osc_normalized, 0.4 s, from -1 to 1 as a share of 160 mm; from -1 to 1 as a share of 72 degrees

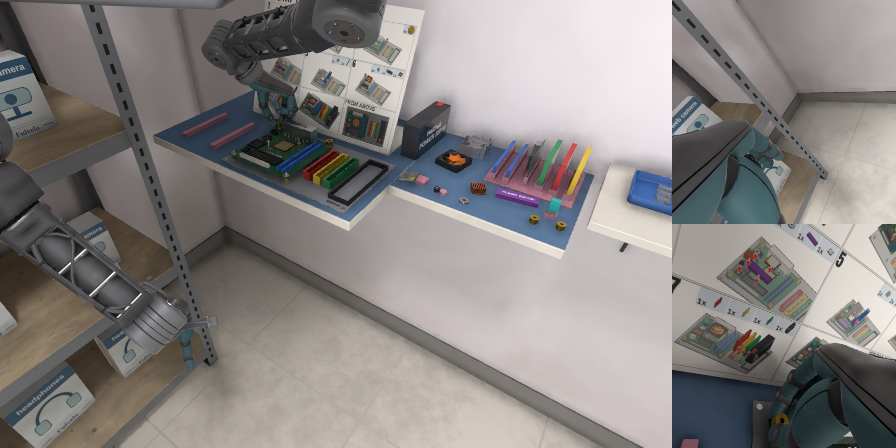R 529 14 914, 0 1 -100, 59 -80 -1, 7, tips 16 37 124, 24 57 125, 6 59 125, -10 40 63. L 75 113 632, -1 0 -100, -88 -48 1, 96, tips 15 12 123, 21 -106 124, 4 -106 125, -13 -107 122. Camera -371 -267 1364, 76 11 -64, 15 -99 0

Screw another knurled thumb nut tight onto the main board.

[0.004, 0.003, 0.002, 0.000, -0.001, 0.379, 0.70, -0.001, -0.041, 0.008, 0.003, 0.036, 0.005, -0.001, 0.030, 0.005, 0.000, 0.000, 0.000, 0.000, 0.000, 0.000, 0.000, 0.000, 0.000, -1.00, 0.000, 0.000, 0.000, 0.000, 0.000, 0.000, 0.000, 0.000, 0.000, 0.000, 0.000, 0.000]
